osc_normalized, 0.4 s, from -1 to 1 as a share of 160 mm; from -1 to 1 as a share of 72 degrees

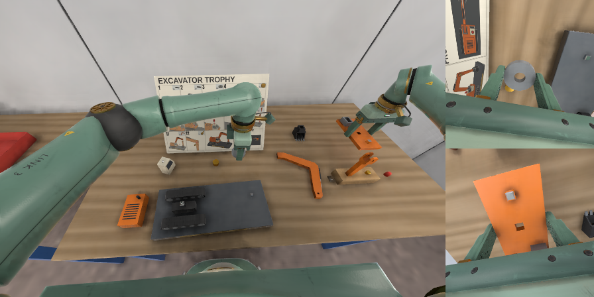R 541 -567 97, 1 1 -100, 0 100 1, 80. L 479 -80 97, 0 0 -100, -100 7 0, 48. Base. Camera 154 -4 517, 63 -3 -78, -5 -100 0

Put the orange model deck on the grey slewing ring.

[0.005, 0.000, 0.168, 0.000, 0.000, 0.000, -0.26, 0.008, 0.000, 0.163, 0.000, 0.002, -0.001, 0.30, 0.000, 0.000, 0.000]
